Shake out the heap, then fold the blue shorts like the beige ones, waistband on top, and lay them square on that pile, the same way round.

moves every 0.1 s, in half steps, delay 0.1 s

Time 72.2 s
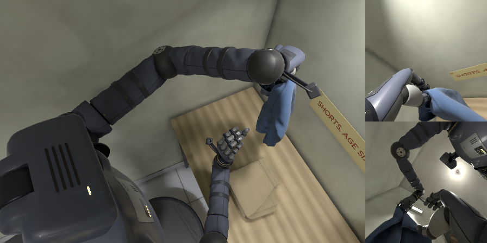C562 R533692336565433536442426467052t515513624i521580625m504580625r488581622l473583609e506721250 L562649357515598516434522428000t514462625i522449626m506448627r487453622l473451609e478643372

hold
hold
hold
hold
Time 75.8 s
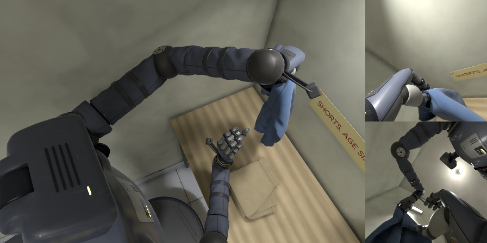C562 R533692336565433536442426467052t515513624i521580625m504580625r488581622l473583609e506721250 L562649357515598516434522428000t514462625i522449626m506448627r487453622l473451609e478643372

hold
hold
hold
hold
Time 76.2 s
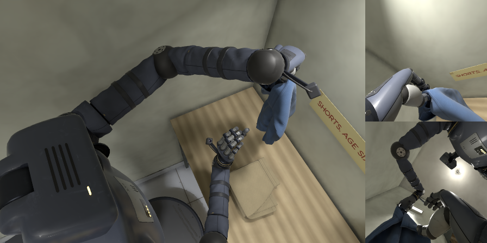C562 R533692336565433536442426467052t515513624i521580625m504580625r488581622l473583609e506721250 L562649357515598516434522428000t514462625i522449626m506448627r487453622l473451609e478643372

hold
hold
hold
hold
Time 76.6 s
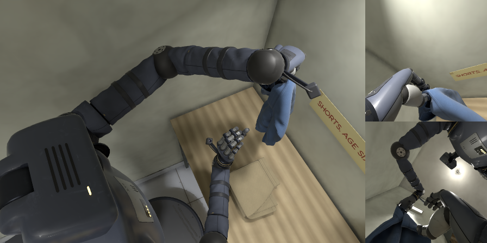C562 R533692336565433536442426467052t515513624i521580625m504580625r488581622l473583609e506721250 L562649357515598516434522428000t514462625i522449626m506448627r487453622l473451609e478643372

hold
hold
hold
hold
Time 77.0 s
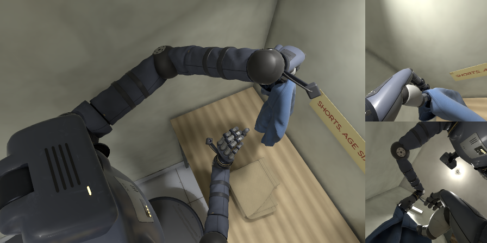C562 R533692336565433536442426467052t515513624i521580625m504580625r488581622l473583609e506721250 L562649357515598516434522428000t514462625i522449626m506448627r487453622l473451609e478643372

hold
hold
hold
hold
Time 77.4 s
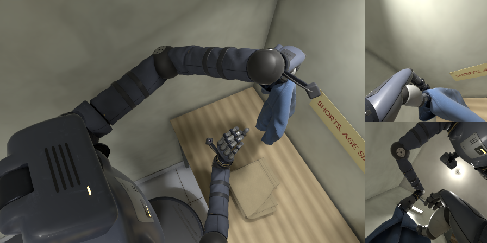C562 R533692336565433536442426467052t515513624i521580625m504580625r488581622l473583609e506721250 L562649357515598516434522428000t514462625i522449626m506448627r487453622l473451609e478643372

hold
hold
hold
hold
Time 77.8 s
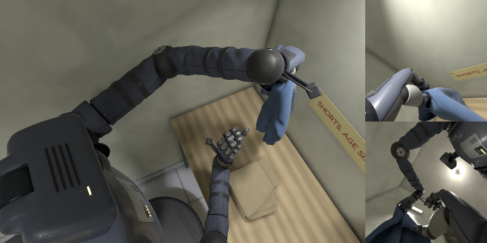C562 R533692336565433536442426467052t515513624i521580625m504580625r488581622l473583609e506721250 L562649357515598516434522428000t514462625i522449626m506448627r487453622l473451609e478643372

hold
hold
hold
hold
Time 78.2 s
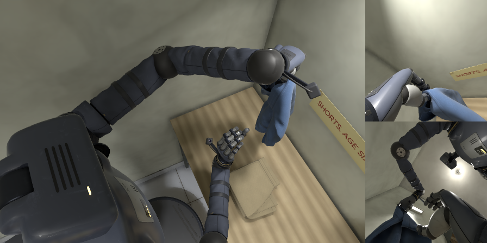C562 R533692336565433536442426467052t515513624i521580625m504580625r488581622l473583609e506721250 L562649357515598516434522428000t514462625i522449626m506448627r487453622l473451609e478643372

hold
hold
hold
hold
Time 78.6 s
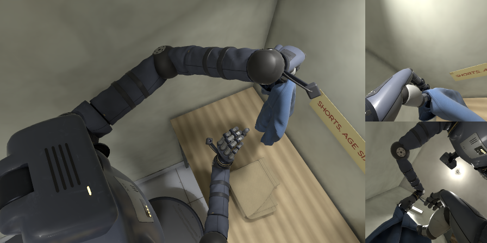C562 R533692336565433536442426467052t515513624i521580625m504580625r488581622l473583609e506721250 L562649357515598516434522428000t514462625i522449626m506448627r487453622l473451609e478643372

hold
hold
hold
R504498505500502500500
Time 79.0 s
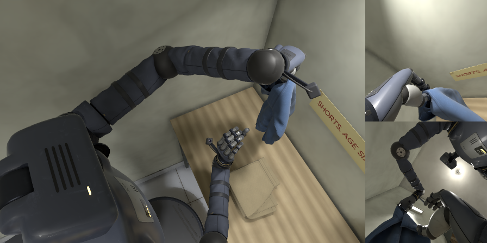C562 R533692336565433536442426467052t515513624i521580625m504580625r488581622l473583609e506721250 L562649357515598516434522428000t514462625i522449626m506448627r487453622l473451609e478643372

R509496509500504500500e511490513
R517492516500508500500e523482521
R524490519500510500500e526478528
R528486524501512498500e525476534
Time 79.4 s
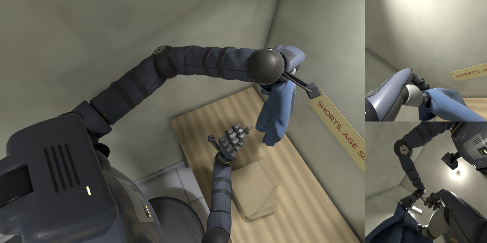C562 R536690338566433534440426470052t515513624i521580625m504580625r488581622l473583609e509719253 L562649357515598516434522428000t514462625i522449626m506448627r487453622l473451609e478643372

R530484525501514498500e524472536
R532480524500514500500e522470535
R532478521500514500500e521468534
R530478521498514499500e520468531
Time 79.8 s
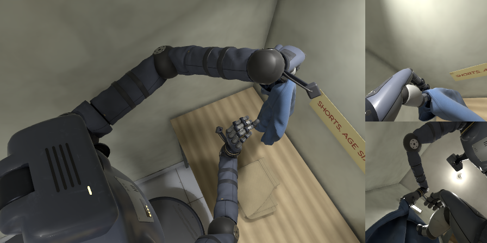C562 R543687343569432526437426475052t515513624i521580625m504580625r488581622l473583609e514713260 L562649357515598516434522428000t514462625i522449626m506448627r487453622l473451609e478643371

R530478521500512500500e518470530
R529476518500508500500e521470525
R528474515e523472517
R530470512e526472511
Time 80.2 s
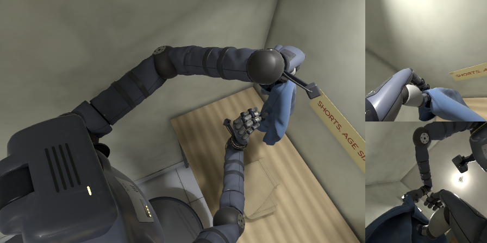C562 R549682347570432521435427480052t515513624i521580625m504580625r488581622l473583609e518706267 L562649357515598516434522428000t514462625i522449626m506448627r487453622l473451609e478643372

R529468509e526474507
R527470505e526476503
R521474502e524478502
R515480501e520482501
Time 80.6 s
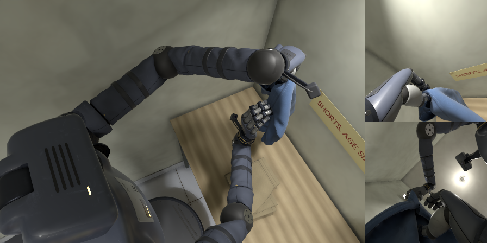C562 R555676349570432521435427480052t515513624i521580625m504580625r488581622l473583609e524701269 L562649357515598516434522428000t514462625i522449626m506448627r487453622l473451609e478643372

R511484501e513488500
Re507494499
hold
hold
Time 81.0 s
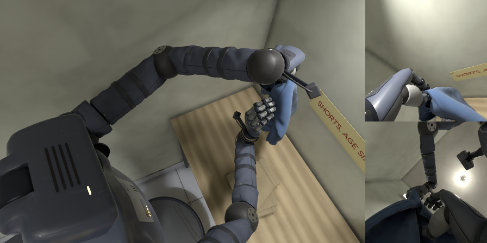C562 R557673349570432521435427480052t515513624i521580625m504580625r488581622l473583609e527698269 L562649357515598516434522428000t514462625i522449626m506448627r487453622l473451609e478643372

hold
hold
hold
hold
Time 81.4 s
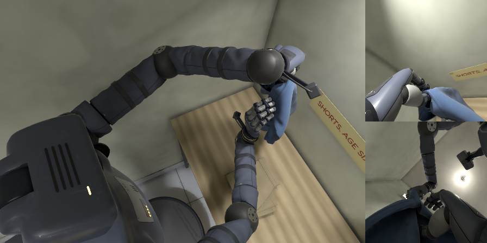C562 R557673349570432521435427480052t515513624i521580625m504580625r488581622l473583609e527698269 L562649357515598516434522428000t514462625i522449626m506448627r487453622l473451609e478643372

hold
hold
hold
hold
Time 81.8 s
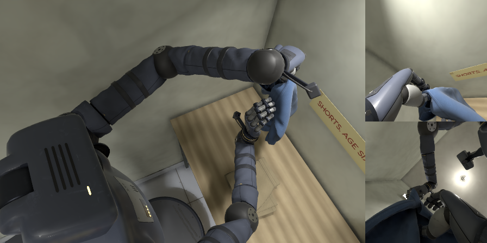C562 R557673349570432521435427480052t515513624i521580625m504580625r488581622l473583609e527698269 L562649357515598516434522428000t514462625i522449626m506448627r487453622l473451609e478643372

hold
hold
hold
hold
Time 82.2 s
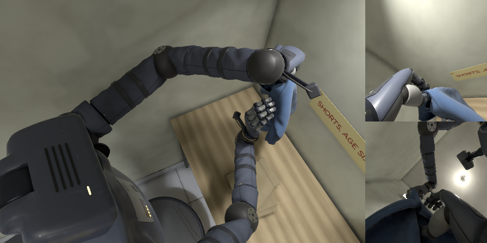C562 R557673349570432521435427480052t515513624i521580625m504580625r488581622l473583609e527698269 L562649357515598516434522428000t514462625i522449626m506448627r487453622l473451609e478643372

hold
hold
hold
hold
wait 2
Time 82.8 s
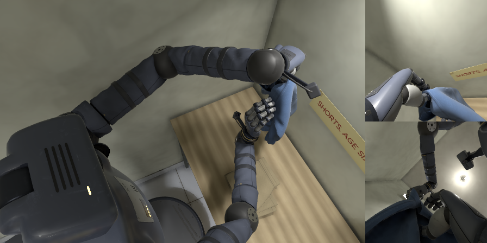C562 R557673349570432521435427480052t515513624i521580625m504580625r488581622l473583609e527698269 L562649357515598516434522428000t514462625i522449626m506448627r487453622l473451609e478643372

R500496500t500503500i500498500m500498500r500497500l500497500
R500494500t500505500i500495500m500495500r500495500l500494500
R501494498r500495500
R501494498t500504500i500495500m500495500r500495500l500494500
R501492498t500504500i500496500m500495500r500495500l500494500
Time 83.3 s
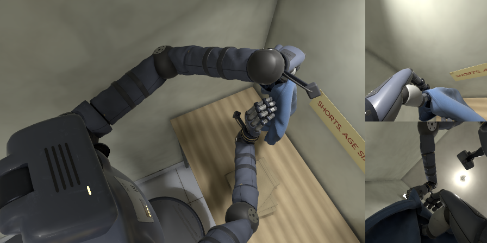C562 R557672349570432521435427480044t515517624i521576625m504576625r488577622l473578609e527698269 L562649357515598516434522428000t514462625i522449626m506448627r487453622l473451609e478643372

R500492500t500504500i500496500m500495500r500495500
Rt500504500i500496500m500495500r500495500l500495500
Rt500504500i500496500m500495500r500495500l500495500
Rt500504500i500496500m500495500r500495500l500495500
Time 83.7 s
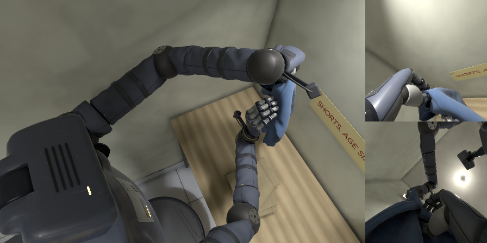C562 R558671349570432521435427480035t515521624i521571625m504571625r488571622l473572609e528697268 L562649357515598516434522428000t514462625i522449626m506448627r487453622l473451609e478643372

Rt500504500i500496500m500495500r500495500l500495500
Rt500504500i500496500m500495500r500495500l500495500
Rt500504500i500496500m500495500r500495500l500495500
Rt500504500i500496500m500495500r500495500l500495500
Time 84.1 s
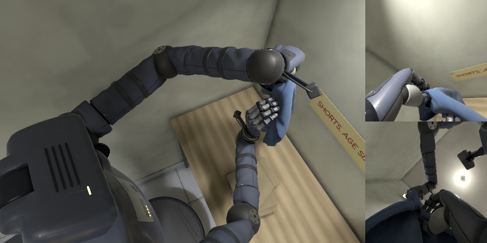C562 R558671349570432521435427480025t515526624i521567625m504565625r488565622l472565609e528697268 L562649357515598516434522428000t514462625i522449626m506448627r487453622l473451609e478643372

Rt500505500i500496500m500495500r500495500l500496500
Rt500505500i500496500m500495500r500495500l500495500
Rt500505500i500496500m500495500r500495500l500495500
Rt500505500i500496500m500495500r500494500l500495500
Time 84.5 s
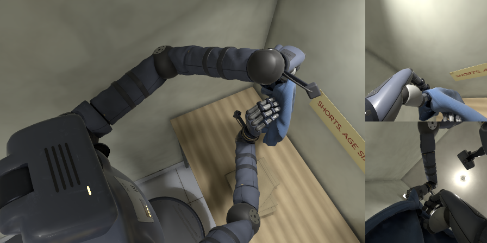C562 R558671349570432521435427480014t515531624i521562625m504559625r488559622l472560609e528697268 L562649357515598516434522428000t514462625i522449626m506448627r487453622l473451609e478643372

Rt500505500i500496500m500495500r500494500l500495500
Rt499505500i500495500m500495500r500494500l500495500
Rt499505500i500495500m500494500r500494500l500495500
Rt500505500i500495500m500494500l501496500
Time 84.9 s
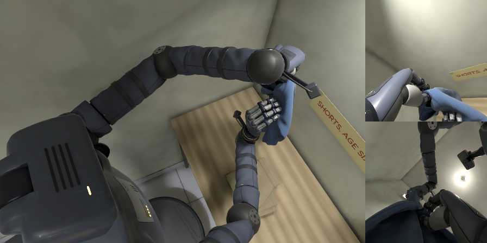C562 R558671349570432521435427480004t515536625i521557625m504553626r488552622l472553609e528697268 L562649357515598516434522428000t514462625i522449626m506448627r487453622l473451609e478643372

Rt500506500i500494500
Rt500508499i500493499
Rt500504499i500492498m500496498l500499500
Rt501514496i499492497m500494497
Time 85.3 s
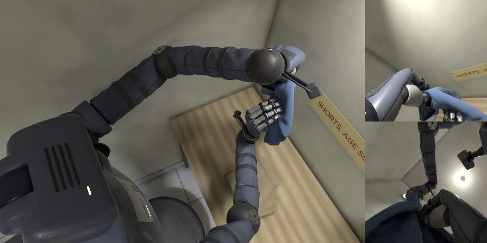C562 R558671349570432521435427480001t515536626i521554627m504551627r488548622l473549609e528697268 L562649357515598516434522428000t514462625i522449626m506448627r487453622l473451609e478643372

Rt503528489i498486494m501490495
Rt505540481i498480491m502487493
Rt505541479i498478490m502486492
hold
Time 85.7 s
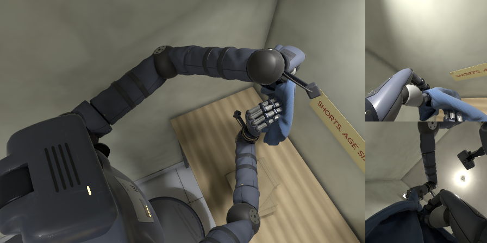C562 R558671349570432521435427480000t514537626i520553626m503550627r488548622l472549609e528697268 L562649357515598516434522428000t514462625i522449626m506448627r487453622l473451609e478643372

hold
hold
hold
R499496497 L502494501502500496500
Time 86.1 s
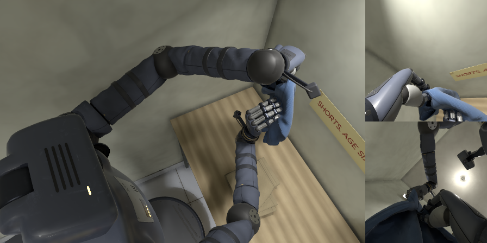C562 R558671349570432521435427480000t515538626i522553626m503550627r488547622l472549609e528697268 L562649357515598516434522428000t514462625i522449626m506448627r487453622l473451609e478643372

R499490497e511494497 L505488503505500496500t504472487i498514494m499505496r499494501l498494501e495484504
R497484496e515492492 L509480505508502493500t502500498i499490501m498486500r499482502l496482502e492472507
R497480494 L510474507510502490500t501525500i500476500m498474499r499468501l499469501e493474505
R497478494 L513470509514502487500t501530500i500470499m499470500r500470500l500474500
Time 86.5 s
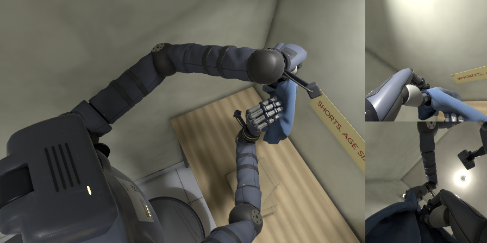C562 R557669349570432521435427480000t515538626i522553626m503550627r488547622l472549609e530696267 L564647358518596519434526430000t514461624i523447626m505445626r487447623l471445610e477640372

R497472494 L515468510516502483500t500532499i499475498m500480498r501482498
R497470494 L517468511516502483500t500513499i499488499m500492499r501492498l502491498
R497470494 L516468513516502483500t500503499r501497499
R497470494 L516466513517502484500t500498500
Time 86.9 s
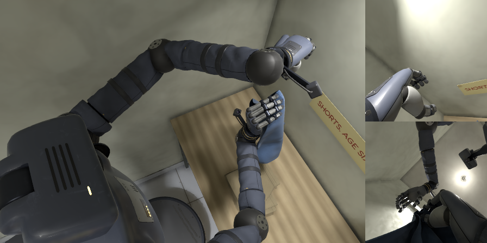C562 R557664347570432521435427480000t516538626i522554627m503550627r488547622l472549609e533696264 L567640361529591529437541434060t515492624i521417625m504417625r487419622l471419610e476637373

R497470494 L517466511516504486500
R497470494 L517466511515504485500
R497472494 L517468511516502483500
R497474494 L515472510515502485500
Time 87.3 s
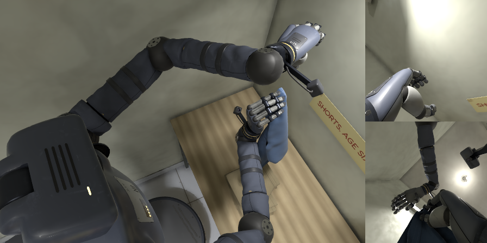C562 R556658346570432521435427480000t516538626i522554627m503550627r488547622l472549609e536695261 L571633364539584539440555441058t515490624i521417626m504417625r488417622l472415609e475636373

R498478495e513488493 L513476509511502488500
R497482496 L510480507510502490500
R497488496501500498500 L506486506506500492500
R499494497
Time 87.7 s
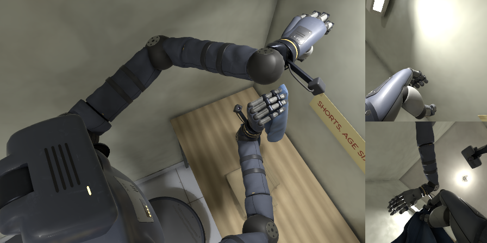C562 R556653345570432521435427480000t516538626i522554627m503550627r488547622l472549609e538693259 L575627366547576545445565448058t515490624i521417626m504417625r488417622l472415609e475635373

L500498500501500498500
R500498500
hold
Le503512499
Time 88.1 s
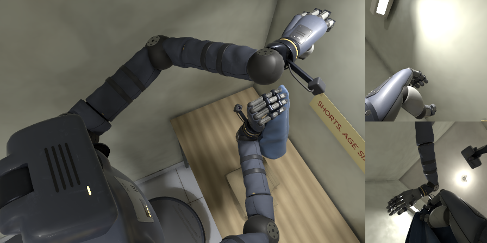C562 R556652345570432521435427480000t516538626i522554627m503550627r488547622l472549609e538693259 L575626367548574547447567448058t515490624i521417626m504417625r488417622l472415609e475635374

Le513534493
L501498498e523560483
Le527570476
Le525572470
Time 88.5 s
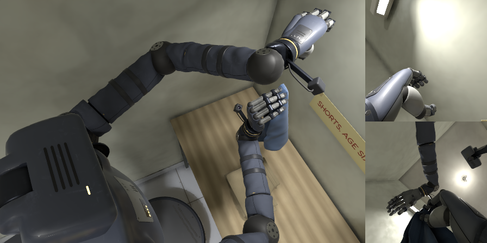C562 R555652345570432521435427480000t516538626i522554627m503550627r488547622l472549609e538693259 L575626366549574546447567448058t515490624i521417626m504417625r488417622l472415609e477642372

Re499498502 Le527566462
Le536580446
Le531576442
Le527558442
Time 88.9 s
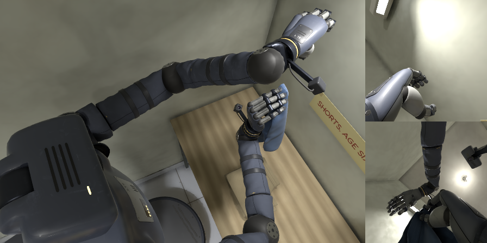C562 R556652345570432521435427480000t516538626i522554627m503550627r488547622l472549609e538693259 L575626366548575546446567448058t515490624i521417626m504417625r488417622l472415609e483656364

Le524552438
Le523546431
Le523542424
Le522534421
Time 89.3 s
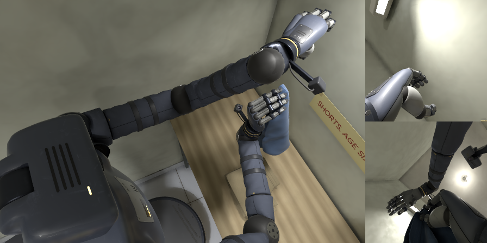C562 R556652345570432521435427480000t516538626i522554627m503550627r488547622l472549609e538693259 L575626367548574546447567448058t515490624i521417626m504417625r488417622l472415609e489667351

Le518526419
L501502498e512514443
Le503506477
L497500501
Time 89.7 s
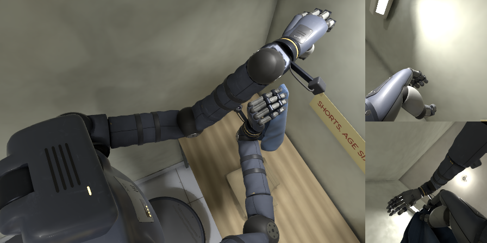C562 R556652345570432521435427480000t516538626i522554627m503550627r488547622l472549609e538693259 L575626366548574546446567448058t515490624i521417626m504417625r488417622l472415609e493672335

hold
hold
hold
hold
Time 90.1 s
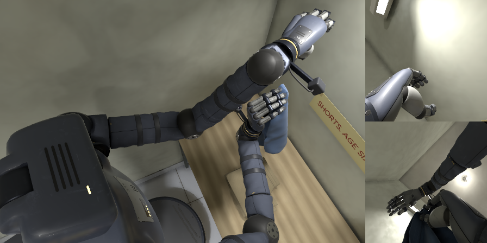C562 R556652345570432521435427480000t516538626i522554627m503550627r488547622l472549609e538693259 L575626367548574546447567448058t515490624i521417626m504417625r488417622l472415609e493673335

hold
hold
hold
hold
